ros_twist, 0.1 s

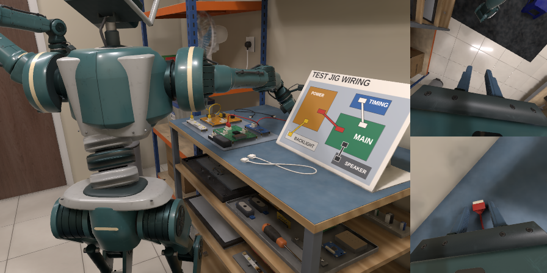R 549 -634 16, -8 -62 -78, -99 13 0, 43. L 315 326 242, -1 0 -100, -71 70 1, 30. Base. Camera -809 -331 424, 94 10 -33, 9 -99 -4

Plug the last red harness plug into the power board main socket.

right_twist: {linear: {x: 0.000, y: 0.000, z: 0.000}, angular: {x: 0.00, y: 0.00, z: 0.00}}
right_gripper: {position: 0.043}
left_twist: {linear: {x: 0.000, y: 0.000, z: 0.000}, angular: {x: 0.00, y: 0.00, z: 0.00}}
left_gripper: {position: 0.030}
cmd_vel: {linear: {x: 0.000, y: 0.000}, angular: {z: 0.00}}
